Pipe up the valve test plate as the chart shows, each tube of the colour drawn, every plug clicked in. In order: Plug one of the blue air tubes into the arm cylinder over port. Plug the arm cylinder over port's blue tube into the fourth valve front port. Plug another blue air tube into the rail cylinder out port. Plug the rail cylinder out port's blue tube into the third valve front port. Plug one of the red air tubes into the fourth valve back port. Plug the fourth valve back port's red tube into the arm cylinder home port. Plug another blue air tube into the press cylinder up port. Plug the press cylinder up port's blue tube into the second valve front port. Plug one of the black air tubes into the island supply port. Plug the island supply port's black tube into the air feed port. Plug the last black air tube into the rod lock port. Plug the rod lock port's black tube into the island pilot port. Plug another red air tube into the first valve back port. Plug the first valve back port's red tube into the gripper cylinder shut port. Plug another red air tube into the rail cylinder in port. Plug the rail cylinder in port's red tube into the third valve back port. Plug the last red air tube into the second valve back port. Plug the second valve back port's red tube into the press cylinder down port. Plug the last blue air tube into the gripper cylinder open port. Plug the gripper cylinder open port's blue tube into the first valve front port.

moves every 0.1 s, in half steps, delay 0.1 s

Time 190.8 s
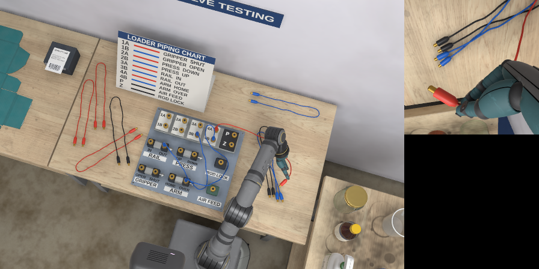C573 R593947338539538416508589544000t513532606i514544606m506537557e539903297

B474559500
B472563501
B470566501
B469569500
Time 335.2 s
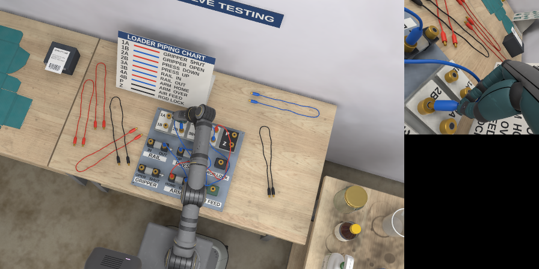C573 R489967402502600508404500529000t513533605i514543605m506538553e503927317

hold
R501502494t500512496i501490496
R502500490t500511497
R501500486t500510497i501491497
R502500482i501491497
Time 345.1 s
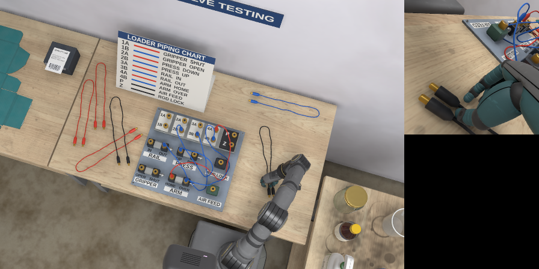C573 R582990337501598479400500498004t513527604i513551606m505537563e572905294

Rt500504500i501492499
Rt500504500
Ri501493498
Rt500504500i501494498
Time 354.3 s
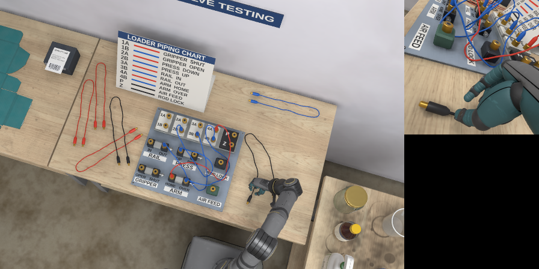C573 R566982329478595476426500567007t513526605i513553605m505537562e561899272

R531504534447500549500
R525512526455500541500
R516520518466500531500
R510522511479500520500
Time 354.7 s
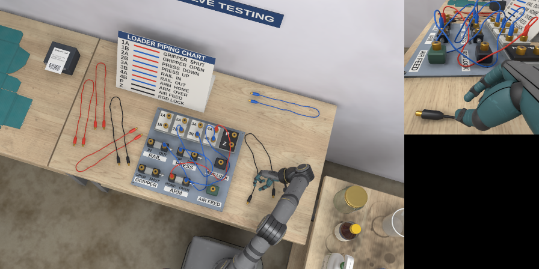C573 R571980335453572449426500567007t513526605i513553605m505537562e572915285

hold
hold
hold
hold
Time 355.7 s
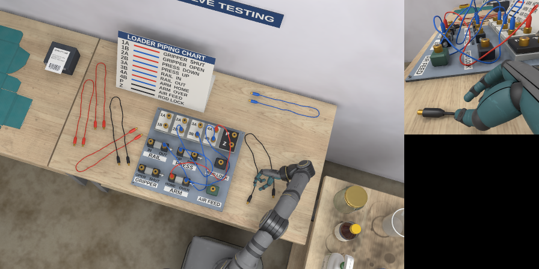C573 R571984335449563441424500565007t513526605i513553605m505537562e575923289

R471532475498466501500
R473534477498468500500
R480530481500476500500
R486524488
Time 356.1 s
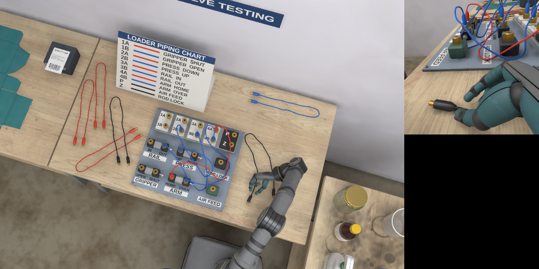C573 R566989330462562431412500548007t513526605i513553605m505537562e574926292

R493514494500494500500
hold
hold
Rt498503500i499499501
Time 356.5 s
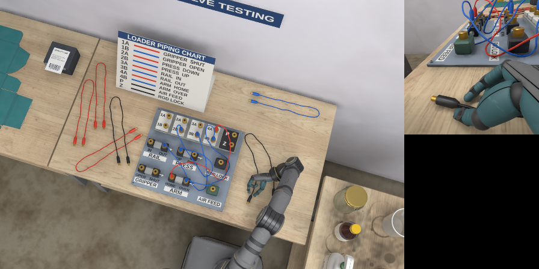C573 R565991329465562430410500544006t514526605i513552605m505537562e573927293

Rt498505500i500497501
Rt498506500
Rt499506500i501494500
Rt499506500i501493500
Rt498506499i500493499
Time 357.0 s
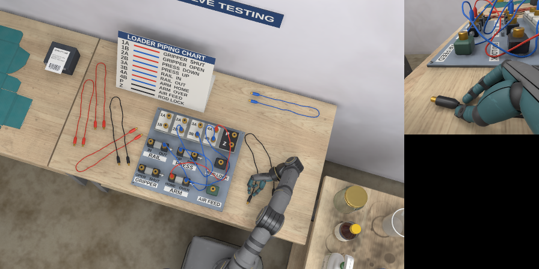C573 R565991330465562430410500544001t514530605i514549606m505537562e573927293

Rt498506499i500493498
Rt498507499i501493498
Ri501493498
Rt499505499i501495499
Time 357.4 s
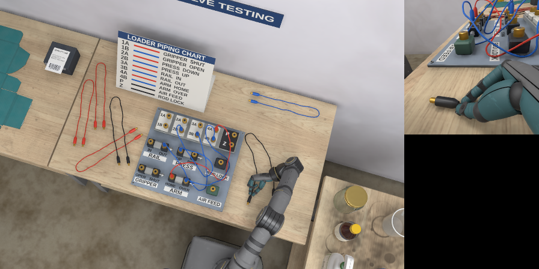C573 R565991329465562430410500544000t514533605i514546606m505537562e573927293

Rt499509497i501489497m500500499
Rt499513495i502485495m500500497
hold
Rm500500497
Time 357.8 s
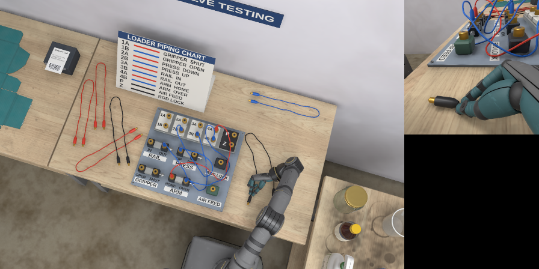C573 R565991329465562429410500544000t514533606i514546606m505537561e573927293

Rm500500497
hold
Rm500500497
hold
Rm500500497
R502490499502500499500
R500466498507500498500m500500498
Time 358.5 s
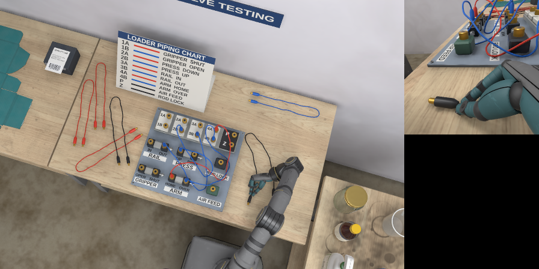C573 R565991329465562429410500544000t514533606i514545606m506537556e573927293

R500432498514500495500m500501498
R499398498518500492500t499511497i502490497
R498374500527502484500t499508498i501492498m500500501
R497358503535504473500
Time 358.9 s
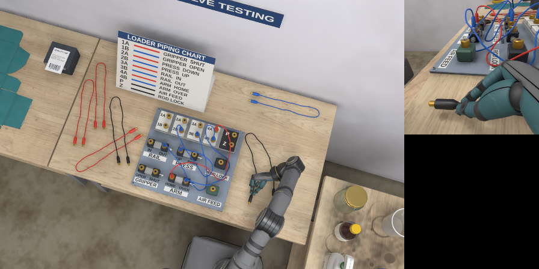C573 R565985329467565432410500544000t514533606i514545606m506538553e571920290

R492358515542508463500t499509497i501491497m500499503
R489370530548512456500t499511497i502489497m500500501
R480392557552514453500t499510497i501491497
R474412584556514454500t499509497
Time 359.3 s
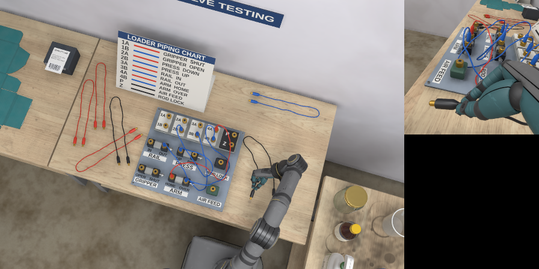C573 R565962332479584450412506548000t514533606i514545606m505537555e563904278

R468432609557512458500t499509497i502489497m500500501
R465452627556512464500t499508497i502490497
R465470638553512469500t499509497i502489497
R464486643549512475500t499511496i502489496m500500499
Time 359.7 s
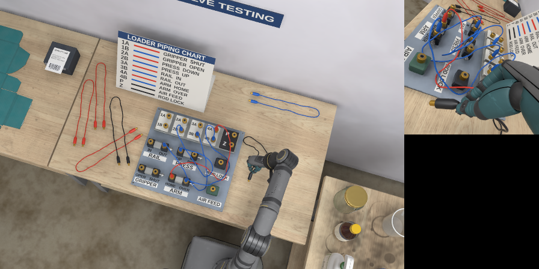C573 R561950348498598479418511557000t515533606i514546606m505537556e555898273

R463494647548512479500t499512496i502488496
R463500647547514483500t499512496i502486495m500500498
R463504647547516483500t499513496i502485495
R465512646547520483500m500501498
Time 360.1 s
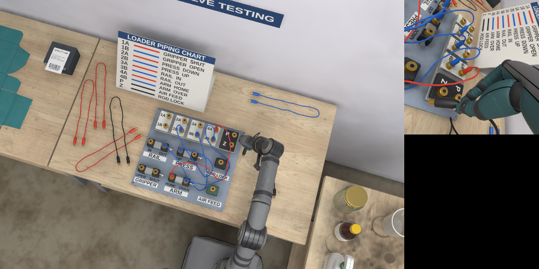C573 R555948372511599505423505564000t515534605i514546606m505537555e553901279

R471534623539518485500t499513495
R480568586521516491500
R489590545503510495500
R498592518494504499500
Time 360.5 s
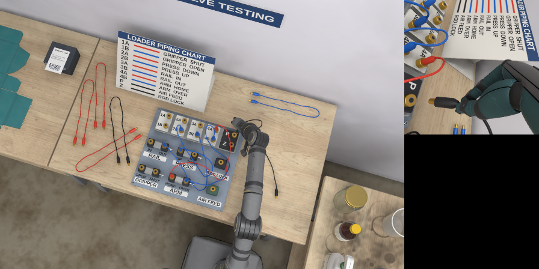C573 R550951393521595525430497571000t515534606i514546606m505538553e550906287

R501568506492502500500t498512496i501488496
R501538502t498509497i501491497
R502516500t498508497i501492497m500499502
Rm500499503
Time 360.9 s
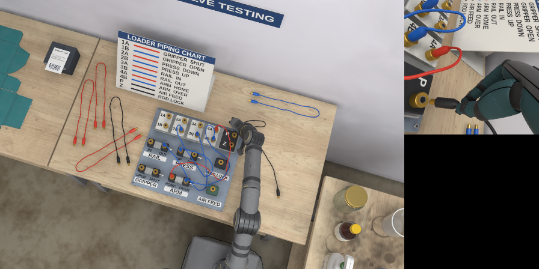C573 R550964395522595521432500573000t515533605i514545606m505538553e550910291

hold
Rm500500502
hold
hold
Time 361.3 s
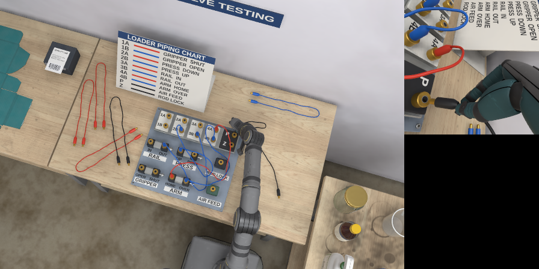C573 R550964395522595520432500573000t515532605i514544606m505537556e550910291

hold
hold
hold
hold
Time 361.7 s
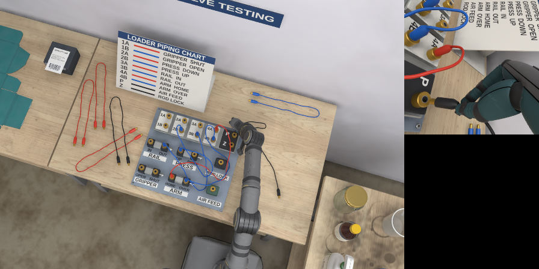C573 R550964395522595520432500573000t515532605i514544606m505537556e550910291

R499500496
R496502493
R496502493
R495504495
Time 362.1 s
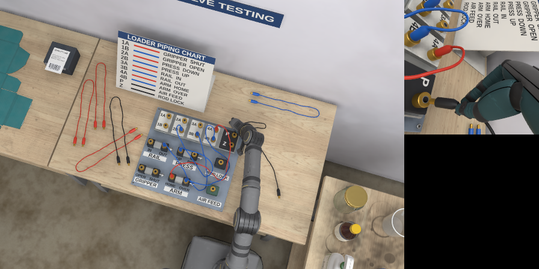C573 R549965395522595520432500573000t515532605i514544606m505537556e550910291

R499504498
R500508498
R500508498e493500502
R502510499
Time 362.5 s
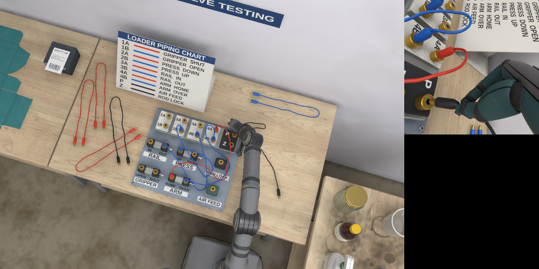C573 R549965394522595520432500573000t515532605i514544606m505537556e550909290

R500508500
R500508498
R500506498
Rt498510497
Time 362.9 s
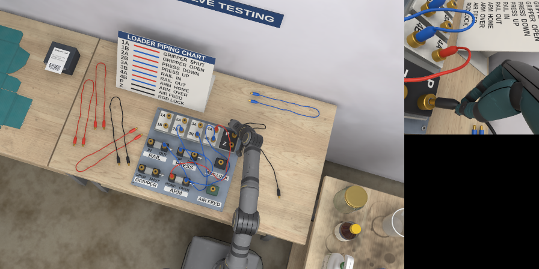C573 R549967394522595521432500573000t515532605i514544606m505537556e549909290

Rt498511497i501491497
Rt499512497i502490497m500500499
Rt499513496i502489496
Rt499513496i502488496m500500498
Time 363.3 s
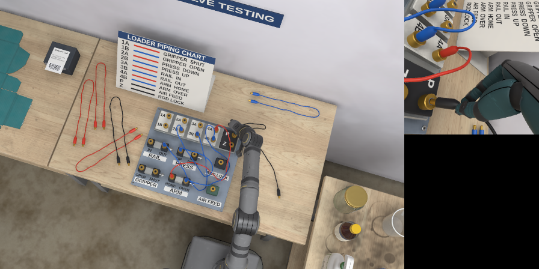C573 R549967394522595521432500573000t515533606i514545606m505537556e549909290

Rt499513495i502486495m500500498
Rm500500498
hold
R499504496t499512496i502487496
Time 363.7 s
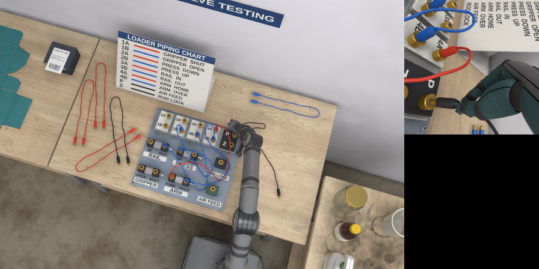C573 R549967394522595521432500573000t515534605i513546606m506537554e549909290

R496502493t499511496i502488496
R495502488i502489496
R491504486t499511497
R493504486t499511497i502490497m500500501
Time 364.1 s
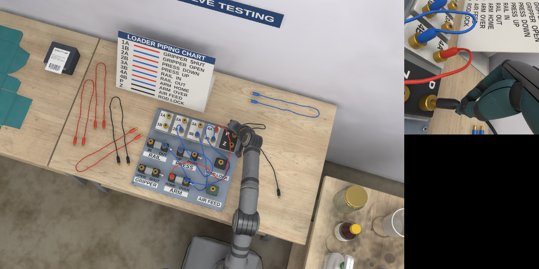C573 R548967393522595521432500573000t515533605i514545606m506537553e549908290

R495506488497500503500
R499506496483500519500t499510497
R504508501468500531500m500500501
R507508504468500531500t498509497
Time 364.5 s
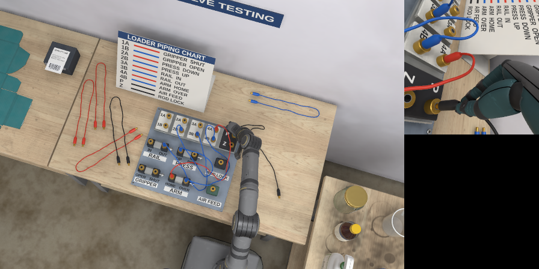C573 R547967391520596519432499573000t515534606i514546606m505537554e549907289

hold
Ri501490497
hold
hold
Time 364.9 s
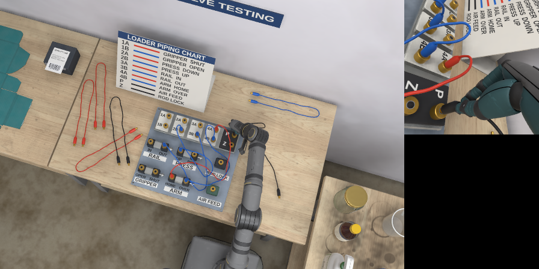C573 R547967391507600506432500573000t515534606i514546606m505537555e551914294

Rm500500501
hold
R502506499
R503508497
R505512495
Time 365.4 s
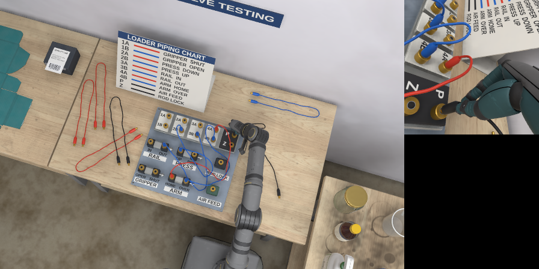C573 R547967391506600506432500573000t515534606i514546606m505537556e551914295

R505516497
R505522497
R502526499
R502530500
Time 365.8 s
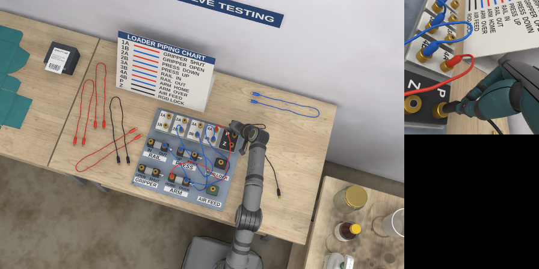C573 R547968391506600506432500573000t515534606i514546606m505537556e552914294

R502532500
R502534500
hold
hold
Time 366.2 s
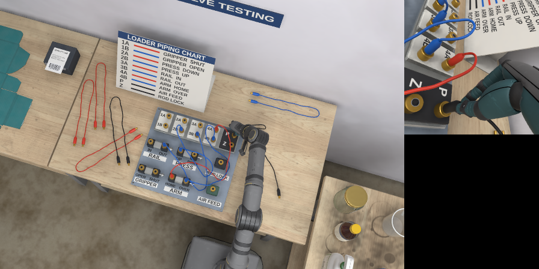C573 R547969391506600507432499573000t515533606i514546606m505537556e552914294

hold
R502520500t498508497i501491497
R502514500t498502499i500497499m500499503
R502506500t498495499i499504499m500499506
R500498498t498501499i500500499m500500506
R491482487500500500500t498495499i499505499
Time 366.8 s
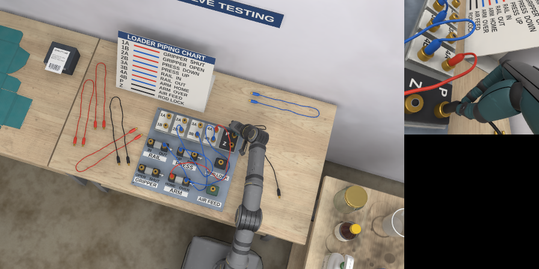C573 R547969391506600506432500573000t514532605i513547606m505536560e552914294

R481456477t499490499i499511498
R482428463502496500500t499489499i499512498
R499414452501488502500t500493500i499507500
R537430431500474502500i500502501
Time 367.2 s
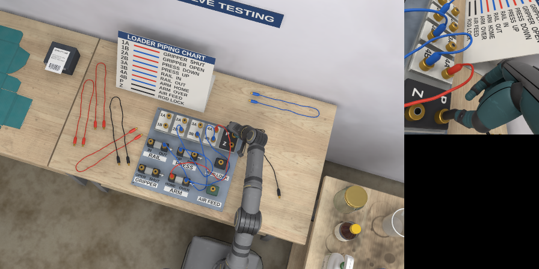C573 R545962387506600507431499573011t512523604i513557604m506537562e551910291

R573456409497460503500
R600482392495454503500
R611494387493450504500
R614500385493452502500
